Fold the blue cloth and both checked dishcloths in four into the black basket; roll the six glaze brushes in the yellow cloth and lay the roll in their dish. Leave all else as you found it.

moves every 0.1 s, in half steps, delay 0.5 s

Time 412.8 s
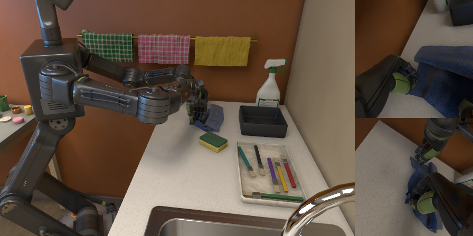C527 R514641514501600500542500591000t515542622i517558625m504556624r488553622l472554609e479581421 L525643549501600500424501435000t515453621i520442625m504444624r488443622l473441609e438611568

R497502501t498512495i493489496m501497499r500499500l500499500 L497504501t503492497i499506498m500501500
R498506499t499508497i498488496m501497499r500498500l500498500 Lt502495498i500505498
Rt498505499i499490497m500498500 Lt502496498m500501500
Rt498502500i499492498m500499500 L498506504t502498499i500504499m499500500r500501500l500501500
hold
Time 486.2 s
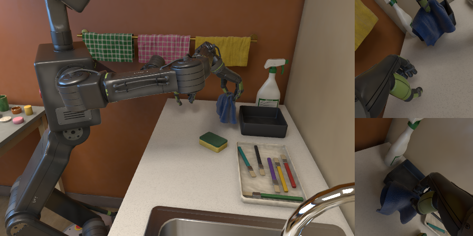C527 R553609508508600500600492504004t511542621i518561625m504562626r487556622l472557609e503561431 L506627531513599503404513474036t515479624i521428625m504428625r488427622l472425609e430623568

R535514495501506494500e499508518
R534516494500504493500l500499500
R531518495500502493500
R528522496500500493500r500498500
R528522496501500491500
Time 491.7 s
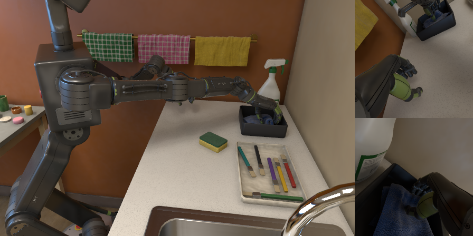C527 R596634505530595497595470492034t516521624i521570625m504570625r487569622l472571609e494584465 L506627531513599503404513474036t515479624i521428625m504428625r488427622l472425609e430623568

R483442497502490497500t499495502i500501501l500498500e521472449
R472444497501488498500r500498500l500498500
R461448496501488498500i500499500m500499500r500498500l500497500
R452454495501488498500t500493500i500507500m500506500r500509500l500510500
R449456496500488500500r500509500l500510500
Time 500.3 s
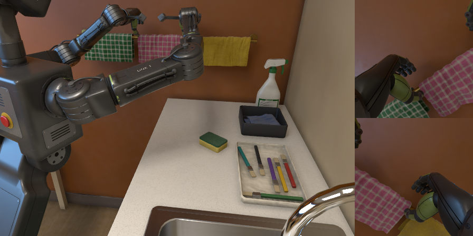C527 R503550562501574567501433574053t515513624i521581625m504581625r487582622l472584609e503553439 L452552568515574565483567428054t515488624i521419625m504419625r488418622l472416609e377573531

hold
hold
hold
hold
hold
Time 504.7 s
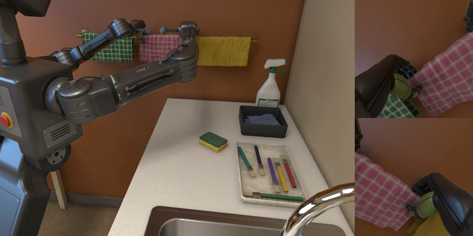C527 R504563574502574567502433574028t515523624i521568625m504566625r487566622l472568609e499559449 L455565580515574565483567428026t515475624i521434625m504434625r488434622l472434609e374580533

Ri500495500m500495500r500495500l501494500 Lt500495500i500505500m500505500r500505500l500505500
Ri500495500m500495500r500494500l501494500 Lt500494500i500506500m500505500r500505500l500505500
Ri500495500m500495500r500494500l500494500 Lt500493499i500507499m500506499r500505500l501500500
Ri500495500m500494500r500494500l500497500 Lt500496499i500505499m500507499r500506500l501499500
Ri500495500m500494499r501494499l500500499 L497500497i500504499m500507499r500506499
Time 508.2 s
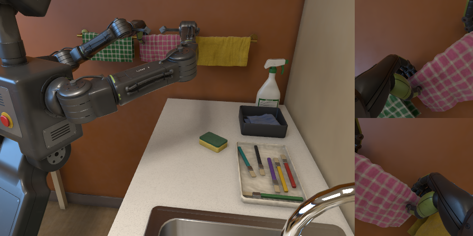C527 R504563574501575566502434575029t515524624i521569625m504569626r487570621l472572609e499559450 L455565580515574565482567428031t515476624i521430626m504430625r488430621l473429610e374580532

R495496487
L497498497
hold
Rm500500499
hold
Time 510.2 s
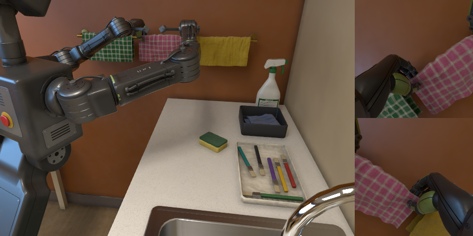C527 R503561571501574567502433574017t515534625i521566627m504566626r487564623l472557609e501558446 L454563578516574565483567428016t515466625i522435626m503435627r487438623l472446610e374580532

Rt501513495i499489497m501494498l500508500 Lt501486496i500510498
Rt501517494i500487497m500493498r500496499 Lt501485495i500510497m500508497
Rm500493498 Lt501484495i500511497
Lt501483495m501509497
hold
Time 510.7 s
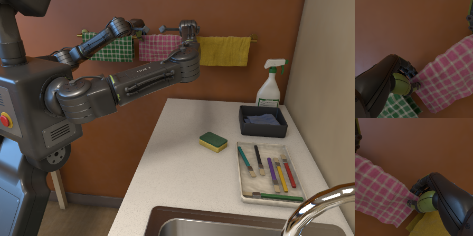C527 R503561570502574567502433574016t515536625i521567627m504567626r488565622l472551609e501558446 L454563578515574565482567428015t515465625i521435626m504435627r488437622l472443609e374580532

hold
Lt501483494
hold
hold
R497502497i499487496 L498500494t501482494
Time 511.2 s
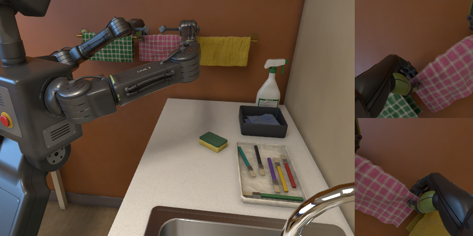C527 R503561570501574567502433574015t515536625i522566627m504567626r487565622l472559609e501558446 L454563578515574565483567428015t515465625i522435626m504435627r488437622l472443609e374580532

R496500495t501518494 L498498494i499512497r500504499
R496498495 L497496493
R497498493 L496494491
R496496491 L496492491
R496494491
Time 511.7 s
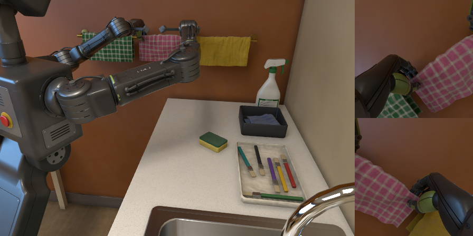C527 R503561570501574567502433574015t515536625i522566627m504567626r487565622l472559609e501558446 L454563578515574565483567428015t515465625i522435626m504435627r488437622l472443609e374580532

R496492491 L496490489
R496494491 L496490489
R496498495t500510497i500492498m500496499 L497494493r500503499
R497502503r500499500 L497502503
R495500504t500505498i500494498 L498500505l500501500
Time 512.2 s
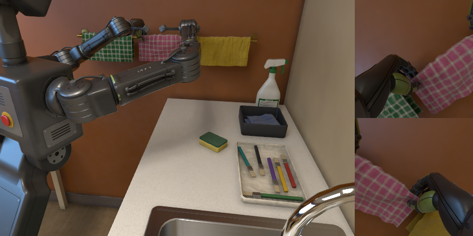C527 R503561570501575567502433575015t515536625i521566626m504567626r487564622l472559609e501558445 L454563578515574565482567428015t515465625i521435627m504435627r487438622l472443609e374580532

R496498500t501507497i499493498m500498499r500499500 L496498501r500501500
R497496497t501508497m500497499r500498499
R496494495 L495496498
R496492495i500493498 L494494496r500501500
R494492496i500492498l500499500 L496494495
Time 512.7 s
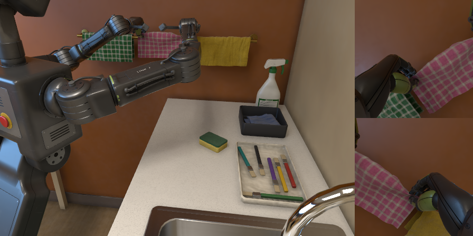C527 R504559568501574567502433574000t516546623i521560625m504562625r488561622l472559609e502557444 L454561575516574565483567428000t516455623i521441625m504441625r487442621l472443609e375579532

R494492496 L496494495m500503499
R496492495 L496494495r500501500
R496492495t501509496m500498499 L494492496t501491497i500507498
R496492495 L494492496
R496492495 L497494497m500503499r500501500
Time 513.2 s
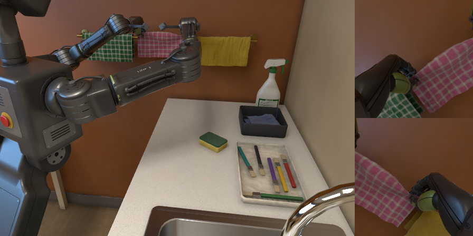C527 R504559568501575566502434575000t516546623i521560625m504561625r488559621l472559609e502557444 L454560575515574565482567428000t516455623i521441625m504442625r487443621l472444609e375579532

R496492495 L497494497l500501500
Lt501491496
Li499508497m500504498r500501500
hold
R495498498
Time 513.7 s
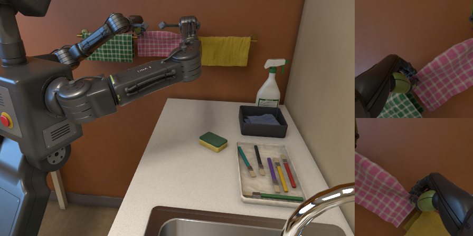C527 R503558567501575566502434575000t516546622i521559625m504560624r488559621l472558609e502556443 L453559574515574565483567428000t516455623i521441626m504442625r487444621l472444609e375578532

Lr500501500
hold
Rt501509496i499492497 Lt501490496
R495484491t502516493i499488496m500496499 L495486491t502484493i499511496m500505498r500502499
R494468483r500499500 L493468481t502483493i499512496m500506498
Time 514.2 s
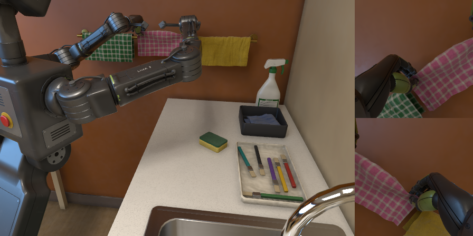C527 R504557567501575566502434575000t516546622i521559625m504560624r488559621l472558609e502556443 L453559574515574565483567428000t516455623i521441625m504443625r487445621l472445609e375578532

R491460476502502499500 L494460472t502483492
R489462472t502516492i499487495l500499500e502478482 L493462471500502500500
R491466471499502498500 L492468473t502483492l500501500
R491472471499502498500r500499500 L490474474
R488478470500502500500 L489478472499502498500
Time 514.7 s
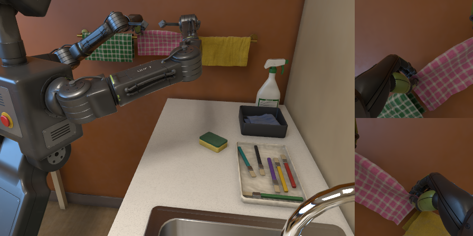C527 R503555566501575567502433575000t515547622i521560625m504559624r488559621l472558609e502556442 L453557573515574565483567428000t515454623i521441625m504443625r487447621l472445609e375577532

R487482466500504500500 L488480470500504500500
R483484462500504500500 L486484469500506500500e493490505
R482484458500504500500m501496498r500499500 L483484468e493492503
R480486460500506500500 L480488471500504500500
R479496463 L481496473500506500500
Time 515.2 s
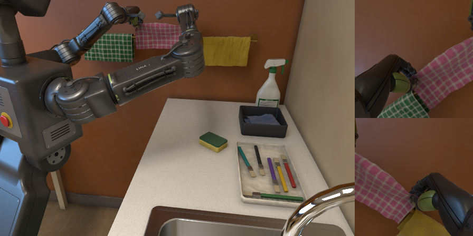C527 R502546558503574567503433574000t515548622i521560625m503559625r488558621l472557609e503550437 L452548566516574565482567428000t515454622i521440626m504443625r487448620l472446609e377572531

R478490466500504500500e504490473 L482494475500506500500
R481504467497506499500r500499500 L482506477498506501500
R479508467497506499500 L481510479496506501500
R479516467496506501500t503516493 L481514479496506501500
R477516468498506501500 L481518479498506501500
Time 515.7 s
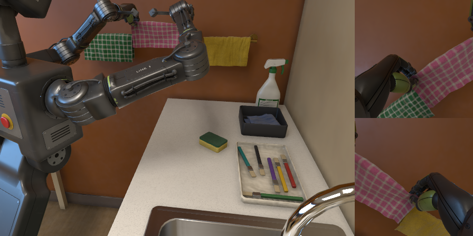C527 R498543548506574567507433574000t515548622i521560625m504559624r488556621l472557609e505549427 L449545558520574564479567429000t515454622i521441626m504443625r487448620l472446609e377571531

R478520470497508499500r500499500 L479522480498506501500
R476528471497508499500 L478528483498506501500
R475532473498506501500 L480532486498506501500e476522511
R482524481498504501500 L486524491498504501500e478510510
Rr500499500
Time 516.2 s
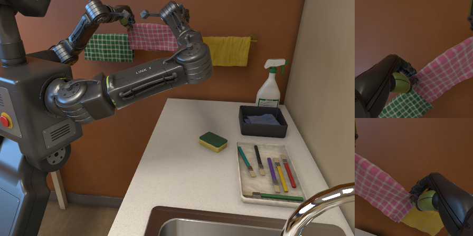C527 R494545540509575565510434575000t515548622i521560625m504559624r488555621l472557609e507549420 L445547552523575562474566429000t515454622i521441626m504443625r487448620l472446609e374573533

hold
hold
hold
Rr500499500
hold
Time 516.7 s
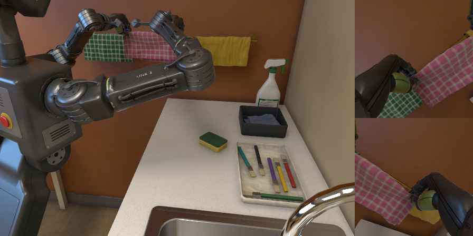C527 R489553533513576563515435575000t515548622i521560626m504560625r488554621l472557609e508552415 L441555548526576559470564430000t515454622i521441626m504443625r487448620l472446609e369578535

B500501498
B502502490
Rr500499500 B504504478
B507507466
B509510456
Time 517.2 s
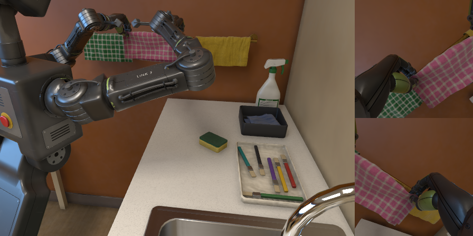C527 R489553533513576563515436575000t515548622i521560626m504560625r488553621l472557609e508552415 L441555548525577559470564429000t515454622i521441626m504443625r487448620l472446609e369578535

Rr500501500 B510512447
B512513438
B513514431
Rr500499500 B514515428
B515515426
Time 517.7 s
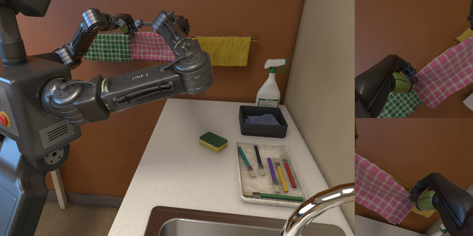C527 R496553526518576562521435574000t515548622i521560626m504560625r488552621l472557609e506552410 L450555545530577557465564432000t515454622i521441626m504443625r487448620l472446609e375578538

B515515424
Rr500501500 B514515425
B514515429
B513514435
Rr500499500 B511513441
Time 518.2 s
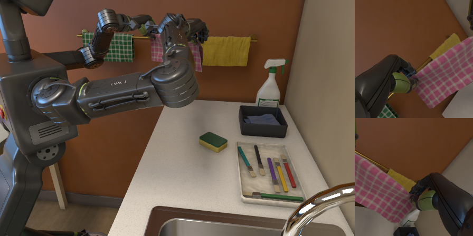C527 R514553504533576556538435566000t515548622i521560626m504560625r488552621l472557609e495552389 L474555534543577548449564443000t515454622i521441626m503443625r487448620l472446609e399578545

B509511450
B508508459
Rr500501500 B506506470
B503504482
B501502493
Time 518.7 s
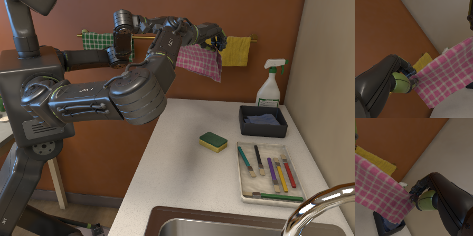C527 R527553476546576545555436553000t515548622i521560626m504560625r488553621l472557609e477552370 L496555515554577534435564459000t515454622i521441626m503443625r487448620l472446609e428578546

Rr500499500
hold
hold
Rr500501500
hold
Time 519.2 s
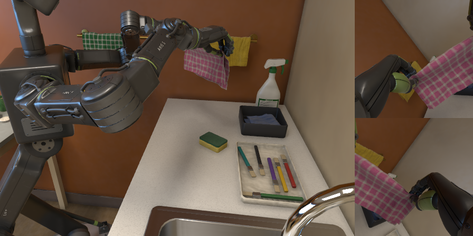C527 R530553462551576539561436546000t515548622i521560626m504560625r488553621l472557609e466552362 L505555505558577527431564467000t515454622i521441626m503443625r487448620l472446609e442578543

hold
Rr500499500
hold
hold
Rr500501500
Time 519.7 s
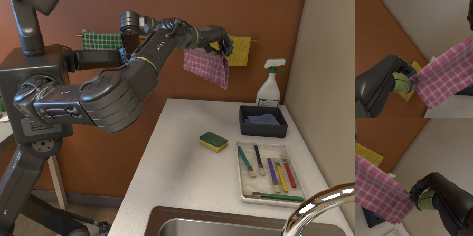C527 R530553462552576539561436546000t515548622i521560626m504560625r488552621l472557609e466552362 L504555505558577527431564467000t515454622i521441626m503443625r487448620l472446609e442578543

hold
R497512510498502504500 L501512512498504504500e492500516
R495532522493506510500r500499500 L508532529497508510500e479500545
R494544533491510513500 L511544540494508515500e472498553
R494548533491510513500 L509548543494508517500e474512545
R493542530492510512500r500501500 L508544538493510514500e476522537
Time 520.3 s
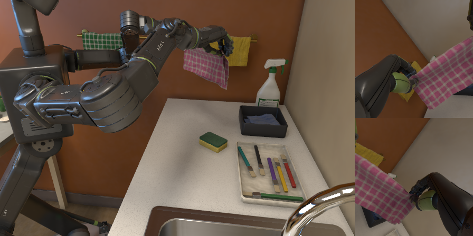C527 R530553462552576539561436546000t515548622i521560626m504560625r488552621l472557609e466552362 L504555505558577527431564467000t515454622i521441626m503443625r487448620l472446609e442578543

R492548528491510513500 L505548534494510515500e477532531
R490542528493508514500 L505542534495510513500
R490544528493508514500r500499500 L506544537495510513500
R491548531491510513500 L506548537494510515500
R490546533491510513500 L505546539494510515500
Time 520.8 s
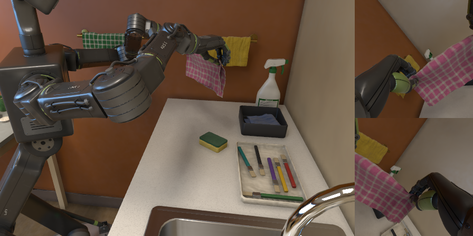C527 R530564468546584530570445546000t515548622i521560626m504560625r488552621l472557609e470550368 L507566513550584520422554470000t515454622i521441626m503443625r487448620l472446609e437579553

R488546532493510514500r500501500e517496545 L503546538496508516500
R486548531493508514500e516496547 L502546535496508516500
R484546530493508514500 L500546534497510514500
R483546529494510515500r500499500 L500548536497510514500e481526510
R483548529494510515500 L500548536496508516500
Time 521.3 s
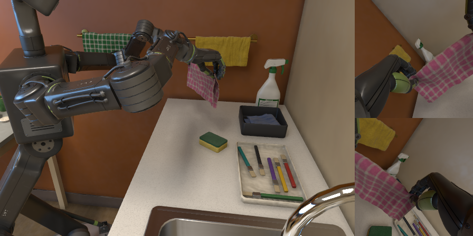C527 R527577476537591520580458543000t515548622i521560626m504560625r488552621l472557609e475550379 L509579522540591511412541475000t515454622i521441625m503443625r487448620l472446609e430587561

R482548531494508515500 L498548535496508516500
R479548532493508514500r500501500 L496548534499510515500
R480546530493510514500 L496546534499510515500
R485532521494506511500 L497532523497506510500
Rr500499500 L498510508498502504500
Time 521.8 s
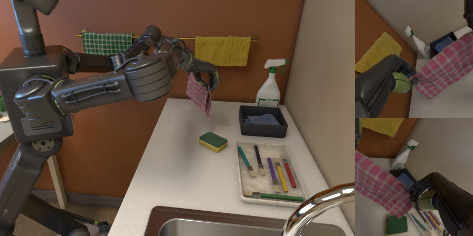C527 R524591484524596511589473537000t515548622i521560626m504560625r488552621l472557609e480550391 L509593532526596505405527482000t515454622i521441625m503443625r487448620l472446609e424593566

hold
R498498495
Rr500501500
hold
hold
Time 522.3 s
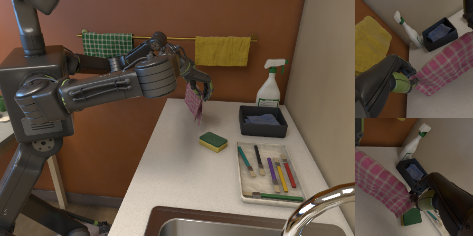C527 R519603491513599504594486532000t515548622i521560626m504560625r488553621l472557609e483553403 L508605540514599501402514489000t515454622i521441625m503443625r487448620l472446609e419597569

R501498498r500499500 L499498497
R502498496
hold
Rr500501500
hold
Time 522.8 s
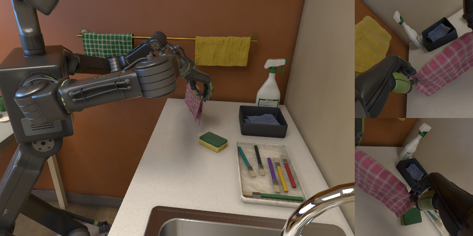C527 R519603491513599504594486532000t515548622i521560626m504560625r488553621l472557609e483554404 L508605540514599501402514489000t515454622i521441625m503443625r487448620l472446609e419597569

hold
Rr500499500
R496502500 L496502500
R489516503501500503500e501502507 L491518504501500503500
R485530508r500501500 L488532510
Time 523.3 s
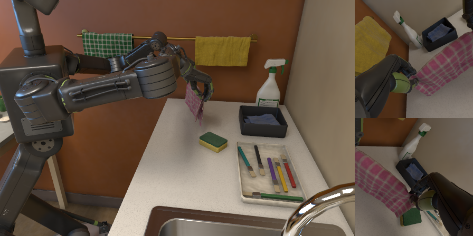C527 R520603491513599504594486532000t515548622i521560626m504560625r488552621l472557609e483554403 L508605540514599501402514489000t515454622i521441625m503443625r487448620l472446609e419597569

R488534510499500502500 L490534511499500502500
R493534510498500504500 L493530510498500504500
R497530510r500499500 L495528509500500504500
R501526507501502503500 L501526507
R508522506500502504500 L510524507501500503500
R518522505r500501500 L518520505500500504500
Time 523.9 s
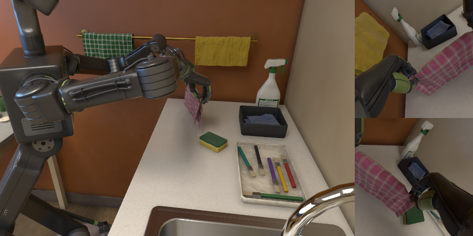C527 R518607492512599504594487532000t515548622i521560626m504560625r488552621l472557609e483554404 L507609541513599502401513489000t515454622i521441625m503443625r487448620l472446609e417599570

R525520504499500502500 L528518503500500504500
R530520502498500504500 L532518503
R532518503500500504500r500499500 L532518503501500503500
R529518506500500504500e501510516 L529518506500500504500
R524520506498500504500 L525520504500498504500
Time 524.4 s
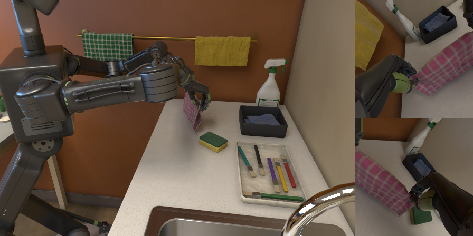C527 R518615495509600503594490531000t515548622i521560626m504560625r488552621l472557609e484559408 L507617544510600501401510489000t515454622i521441625m503443625r487448620l472446609e415602570

R525520504498500504500r500501500 L525520504498498504500
R525522504500500504500 L524520506498500504500
R525522504500500504500 L525520504500500504500
R525522504498500504500r500499500 L525520504500500504500
R525522504498500504500 L525520504500500504500
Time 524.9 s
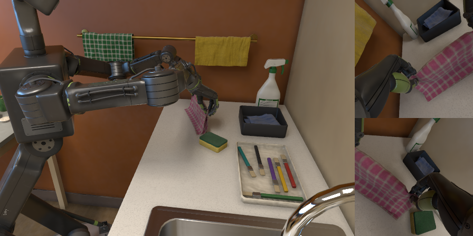C527 R527621496505600502595494532000t515548622i521560626m504560625r488552621l472557609e485563412 L516623545505600501401505489000t515454622i521441625m503443625r487448620l472446609e421602566

R522522505498500504500 L523522503501500503500
R523522503498500504500r500501500 L523522503501500503500
R522522505500500504500 L522522505500500504500
R522522505500500504500 L522522505500500504500
R521524504498500504500r500499500 L523522503500500504500
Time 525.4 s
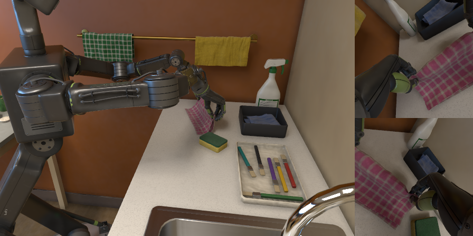C527 R534628498501600501595499532000t515548622i521560626m504560625r488553621l472557609e485568417 L523630547500600500401500488000t515454622i521441626m503443625r487448620l472446609e426601560

R519520503499500502500 L521520502
R509512500
R501500498500500500500r500501500
L496496500
hold
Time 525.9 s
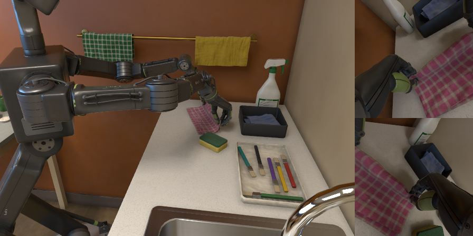C527 R541635500496600499595504532000t515548622i521560626m504560625r488553621l472557609e484573424 L530637549496600500401496488000t515454622i521441626m503443625r487448620l472446609e433598553

Rr500499500
hold
R501500498t502509496i499490497m500498499r500502500l500502500 L501498498t502489495i500509496m501503498r500498501l500497500
R504500500t501494500i499499499m500503500r500509501l500507500 L503498499t501505500i500501499m501496500r500491501l500494500
R505498503t500481502i500506499m500507500r500512501l498511500 L504496500t500517502i500493500m500491500l500490500
